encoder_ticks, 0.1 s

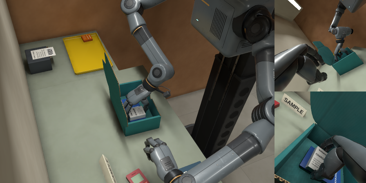R joints 62 29 -101 107 19 -80 117, 457 44 38, 0 0 -100, 100 -10 0, 67, tips 16 4 124, 27 87 125, 6 87 125, -14 42 56. L joints 28 60 -27 58 149 -92 -101, 522 320 156, 5 -71 -71, -5 70 -71, 30, tips 17 -24 124, 26 -70 125, 6 -70 125, -13 -40 67. Torso joints 778. Base. Camera 837 774 979, -33 -63 -70, -91 42 5
2748,2375,894,3262,2266,1136,3381,67,16,4,124,27,87,125,6,87,125,-14,42,56,2371,2725,1739,2709,3740,1004,899,30,17,-24,124,26,-70,125,6,-70,125,-13,-40,67,778,0,0,2048

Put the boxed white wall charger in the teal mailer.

2748,2376,894,3264,2265,1136,3381,58,16,5,124,27,86,125,6,86,125,-13,42,56,2371,2726,1739,2709,3740,1004,899,30,17,-24,124,26,-70,125,6,-70,125,-13,-40,67,778,0,0,2048
